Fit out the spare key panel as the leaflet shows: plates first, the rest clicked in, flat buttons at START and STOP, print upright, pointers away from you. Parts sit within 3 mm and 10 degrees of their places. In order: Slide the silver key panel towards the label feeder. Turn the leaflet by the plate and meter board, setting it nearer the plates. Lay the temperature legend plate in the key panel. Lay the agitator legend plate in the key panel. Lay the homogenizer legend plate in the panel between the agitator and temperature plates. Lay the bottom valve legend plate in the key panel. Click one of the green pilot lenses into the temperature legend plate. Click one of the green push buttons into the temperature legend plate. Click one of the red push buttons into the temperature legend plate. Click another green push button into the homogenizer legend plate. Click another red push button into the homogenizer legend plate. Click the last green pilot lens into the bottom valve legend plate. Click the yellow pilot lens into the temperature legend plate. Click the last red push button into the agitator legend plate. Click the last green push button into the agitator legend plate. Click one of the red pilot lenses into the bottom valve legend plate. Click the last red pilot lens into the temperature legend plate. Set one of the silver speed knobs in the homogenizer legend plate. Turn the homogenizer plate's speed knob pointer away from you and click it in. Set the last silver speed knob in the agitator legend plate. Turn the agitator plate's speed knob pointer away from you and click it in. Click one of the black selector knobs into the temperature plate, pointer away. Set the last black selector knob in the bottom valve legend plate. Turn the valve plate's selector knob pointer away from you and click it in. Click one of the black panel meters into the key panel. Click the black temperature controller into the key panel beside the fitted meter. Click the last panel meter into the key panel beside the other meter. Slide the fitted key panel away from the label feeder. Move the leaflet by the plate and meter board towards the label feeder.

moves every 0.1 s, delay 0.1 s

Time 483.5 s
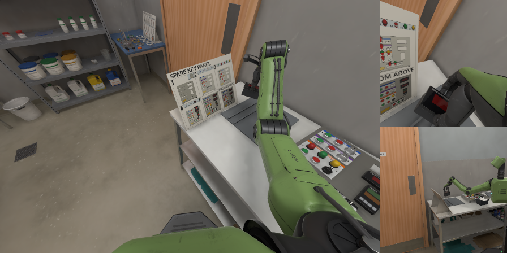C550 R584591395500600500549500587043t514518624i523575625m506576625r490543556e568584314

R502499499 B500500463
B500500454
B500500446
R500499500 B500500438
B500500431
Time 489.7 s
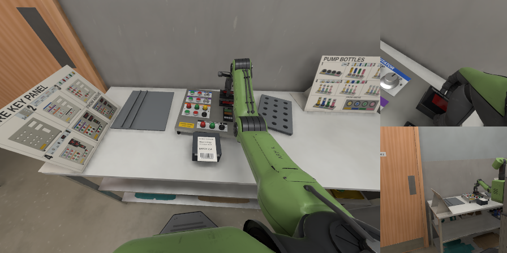C550 R557610411503600500516499599043t515518624i523575625m506575625r490543556e552583317

R500509499e500510500
hold
hold
hold
hold
Rt501513498i499492499m500493499
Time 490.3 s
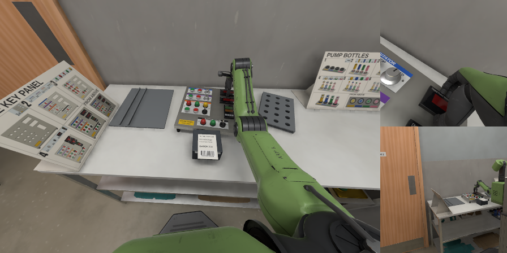C550 R557610411503600500516499599043t515518624i523575625m506575625r490543556e552584317

Rt500503500i500498500m500498500
Rt500499500i500501500m500501500
Rt500498500i500502500m500502500
Rt500497500i500503500m500503500
Rt500495500i500505500m500505500r500500501
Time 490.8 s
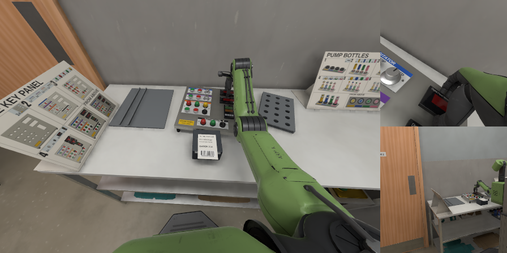C550 R557610411503600500516499599047t515515624i523578625m506578625r490543556e552584317

Rr500498505
Rr500499505
Rt500499500r500499505
Rr500499505
Rr500499505
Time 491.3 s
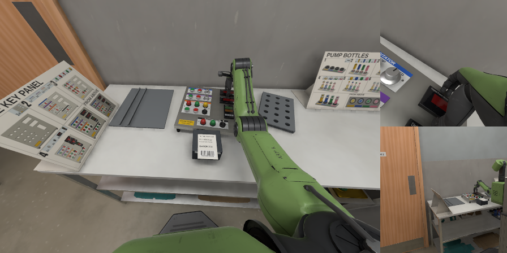C550 R557610411503600500516499599056t515511624i524582625m506582625r490542561e552584317

hold
R500498500
R500493500
R500490500t500506500i500494500m500494500
R500492500t500512500i500488500m500488500
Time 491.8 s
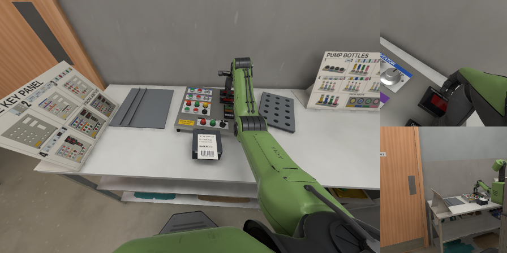C550 R557608411503600500516499599056t515511624i524582625m506582625r490541566e552583318

R500495500t500512500i500488500m500488500
Rt500511500i500489500m500489500
Rt500503500i500494500m500494500
R500501500t500503500i500496500m500496500
Rt500501500
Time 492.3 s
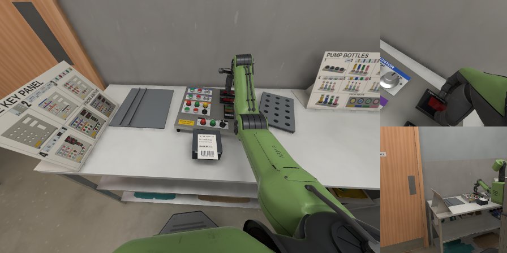C550 R558606411503600500516499599027t515525625i524567626m506567626r490541566e552582318

Rt501507499i500496499m500496499r500500499
Rt500501500i500499500m500499500r500499500
Rt500502500i500501500m500501500
R500501500r500500501
R500502500i500501500
R499504500
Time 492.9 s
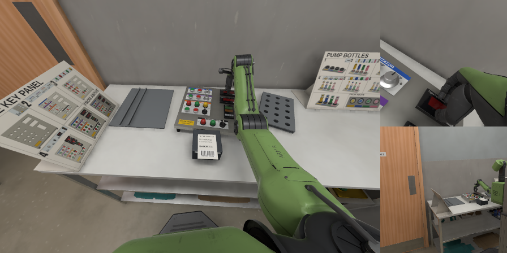C550 R558606411503600500516499599022t515528624i524565625m506565625r490540566e552582318

R499506500
R500508499
R500511499
R500514500t500499500
R500517501
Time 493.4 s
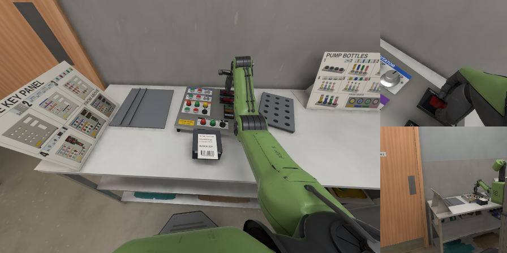C550 R558608412503600501516499599021t515529624i524566625m506566625r490540566e552583318

R501518501
R501519500
hold
Rt501498501
Rt501503500i500497500m500497499r500500499
R501518500t501509498i500495499m500494498r500500497
R501516500t502514496i499492498m500493497
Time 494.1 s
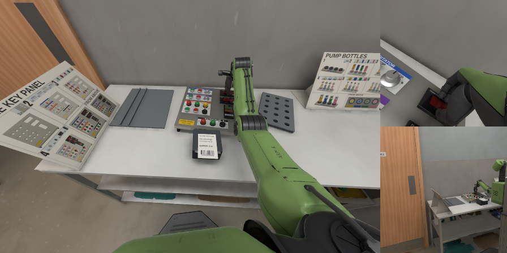C549 R557608413503600502517498599021t514529624i523565625m506564625r490540566e552583319

R501512500t502512497i499493498m500496498r500500497e500501497
R501505501t502508498i499497499m500499500r500500497e500494497
R501497499t499490503i501505501m500506502r500500503e500488498
R501488498i501507502e501484499
R500500500501500500500m500505502e500499499
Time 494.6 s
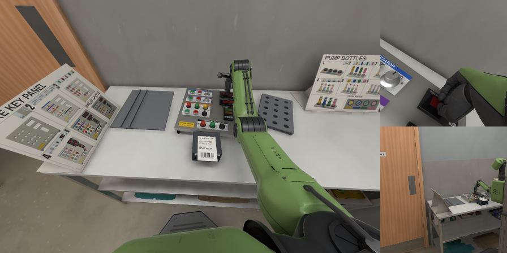C550 R557612411503600500517500599009t516537622i523561624m506560624r490540562e552585317

Ri500501501e500511501
Ri500499500
hold
hold
Rt501500500
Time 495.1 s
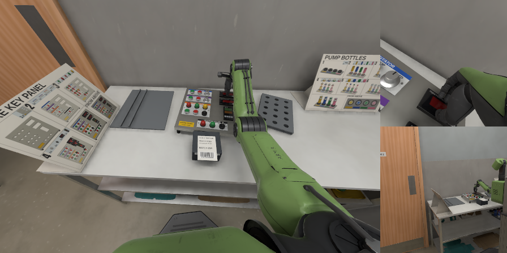C550 R557611412503600501517499599023t515528624i524565626m506565626r490540566e552584317

R500498500
R500493501e500493500
R500487501e500486500
R500482500e500482500
R500480499e500481500
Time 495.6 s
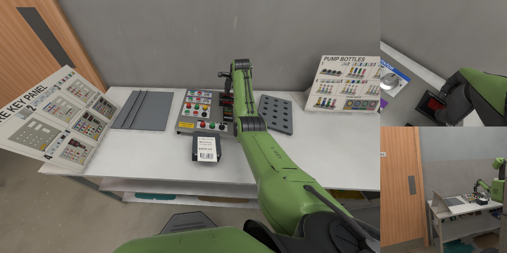C550 R557611412503600501517499599022t515528624i524565626m506565626r490540566e552584317

R500477500e500479500
R500475500e500477501
R500475500e500477501
R499478500e500478500
R499478500e500478500
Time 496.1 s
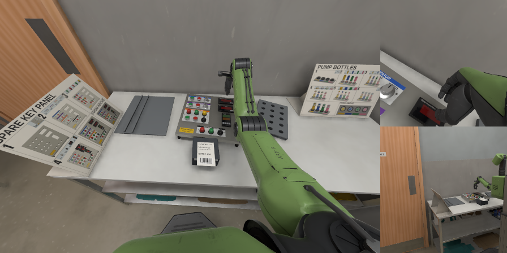C550 R557609412503600501517499599022t515528624i524565626m506565626r490540566e552584317

R500478500e500478500
R500478500e500478500
R500478500e500478500
R500479500e500478500
R500478500e500478500
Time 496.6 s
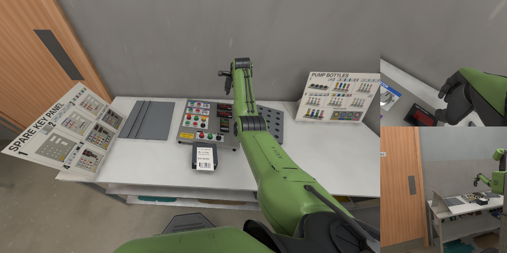C550 R557609412503600501517499599022t515528624i524565626m506565626r490540566e552584317

R500477500e500478500
R500478500e500479500
R500480500e500480500
R500481500e500480500
R500480500e500480500
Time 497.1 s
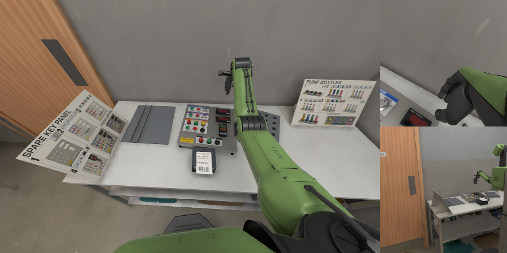C550 R557609412503600501517499599022t515528624i524565626m506565626r490540566e552582318

R499480499e500480500
R499479499e500479500
R500477500e500477500
R500477500e500477501
R500478500e500478500
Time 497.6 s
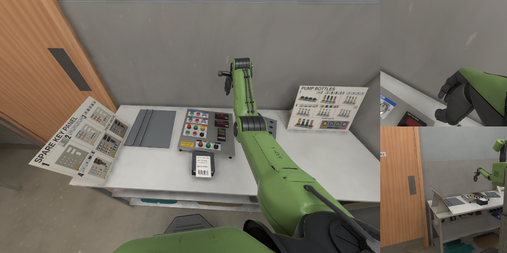C550 R557609412503600501517499599022t515528624i524565626m506565626r490540566e552582318

R500479500e500478500
R500477500e500477500
R500476500e500477500
R499478500e500478500
R500478500e500478500
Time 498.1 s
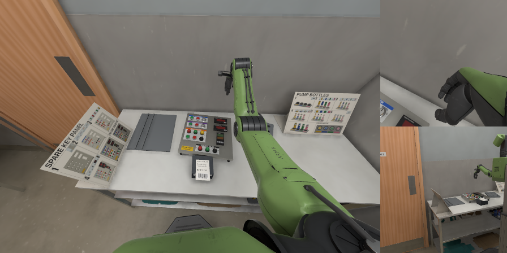C550 R557609412503600501517499599022t515528624i524565626m506565626r490540566e552582318

R500479500e500478500
R500481500e500479500
R500485500e500482499
R499490499e500487499
R499494500
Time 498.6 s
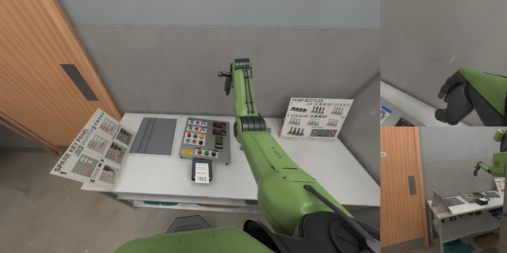C550 R557610412503600501517499599022t515528624i524565626m506565626r490540566e552584317

hold
hold
R500499500
hold
hold
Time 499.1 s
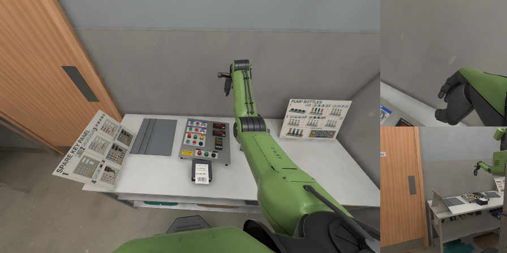C550 R557611412503600501516499599022t515528624i524565626m506565626r490540566e552584317

R499511495501500499500t500505500i500495500m500495500
R499525491503500499500
R497538485507500499500i500494500m500494500
R497543480510499499500t499504500i500494500m500494500
R497547472513499499500t499504500i500494500m500494500
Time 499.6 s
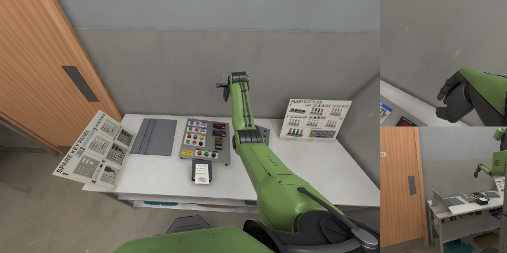C550 R556625406505599510516490598011t515533624i524559626m506559626r490540566e553601307

R498546468515499500500i500494500m500494500
R498544462516499501500t500504500i500494499m500494499
R499540458515498501500t500504500
R500536455514497501500t500504500i500497500m500497500
R500532453513496501500t500505500
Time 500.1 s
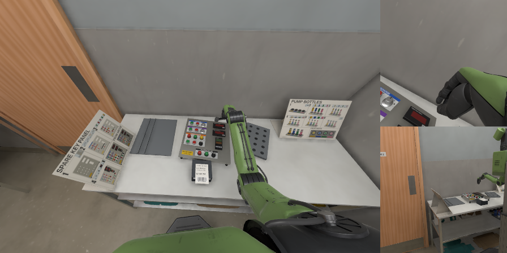C550 R556645390504594534514466593000t515539624i524551625m506551625r490540566e558623282

R499530451512495502500t500503499i499499499m500499499
R498528450510494502500t501514495i498493497m499493496r500500498
R497525449509493501500t502517494i498492497m499492496r500500497
R496523448508493501500t501508498i499496499m500496499r500500497
R495522448507493501500t501502500i499499500m501499500r500500497
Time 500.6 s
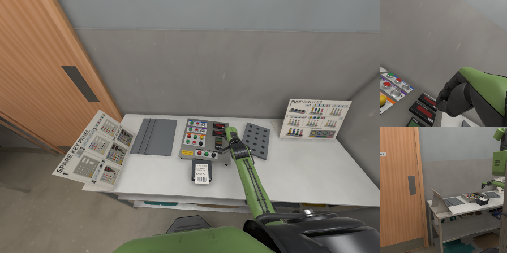C550 R555660361496585553504447585000t515543624i524550625m506549625r490540563e568633243

R495522448506492501500r500500497
R495522448505492501500t500502499m500499499r500501498
R497523448505492501500r500501500
R498525450505493501500r500500501
R499529453505494500500t500504499i500498499
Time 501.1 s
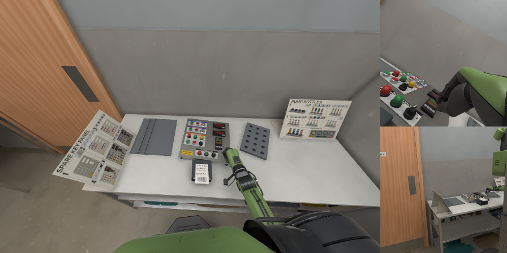C550 R552671337487579560495439579000t515541624i523550626m506550625r490541561e573629222

R500535463505496498500
R501539476506498497500
R498536492505501497500
R496530505504502497500m500498499r500500499
R495523510503502498500
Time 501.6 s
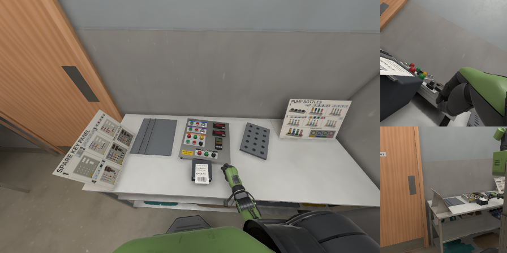C550 R552689325488574567489432573000t515542624i524550625m506550625r490541562e567629215

R496516508
R498508504500501500500
hold
R500500500500500500500
hold
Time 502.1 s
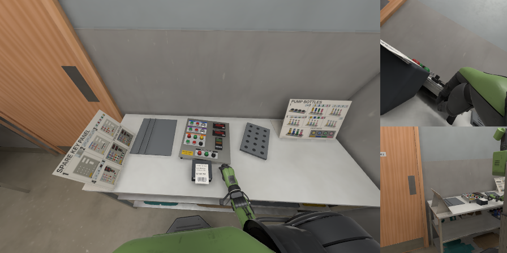C550 R551695327490572568490431572000t515542624i524550625m507550625r490541561e562632221

hold
hold
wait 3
R502497504
R504495509
R505495512
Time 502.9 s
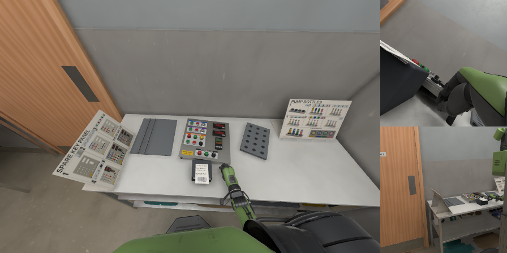C550 R551694328491572569490431571000t515542624i524550625m507550625r490541561e562632221

R505497512
R505498512500501500500
R505499512
R506501515
R508501519500501500500t500504498m500503501
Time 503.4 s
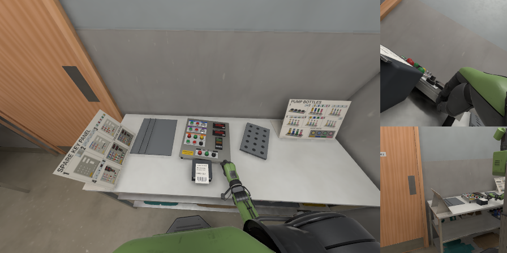C549 R554692335491572569491430571000t516540625i524550625m506545623r490541561e564633226

R510502522
R513503526499501500500t500506498m500508504
R515504529499502500500
R516504531
R503506507499500500500i502507503
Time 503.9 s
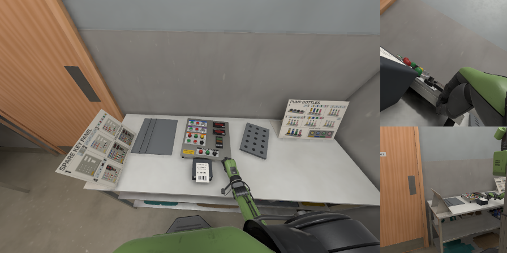C549 R557692343492571569492430571000t515535626i521542622m505536615r490541561e566634236

R501506504t500508497i503509503m501515509r500500501
Rt499503499i502508502m500514508r500500503
Rt499500499i502510502m500516508r500499505
Rt499499499i502510502m501516508
Ri502510502m501518509
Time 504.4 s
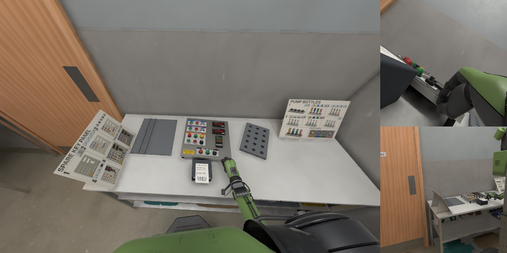C549 R556692340492571570491430571000t516538624i523548623m505541618r490540565e565634232

R502502506i502511503m501521511
Ri502511504m502523511
R501501506499500501500i501511504m502524511
R501500506t498500500i501510504m503525511
Rm503525511
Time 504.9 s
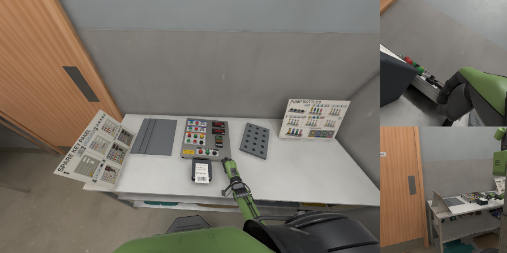C549 R556693338491572569491430571000t515537624i524554625m506547621r490540566e564633231

R500499507t499501500m503526510
R500498507m503526509
R500498507m503527509
R499497506t500501501m503527509
R498497504i500505502m503527509
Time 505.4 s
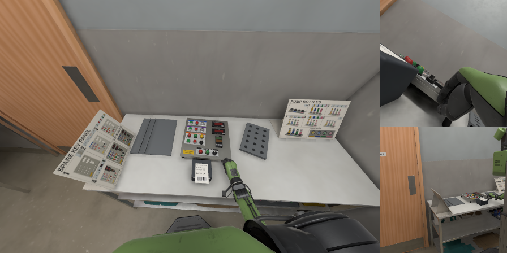C549 R556693337491572569492431572001t514538624i524556626m506550624r490540566e565633230

R496497497500499500500t501502500i500503501m503527507
R493497490i500501500
R492498485500499500500i500497499m502522505
R494498485500499500500i500495498m501515503
R497498490m500505501
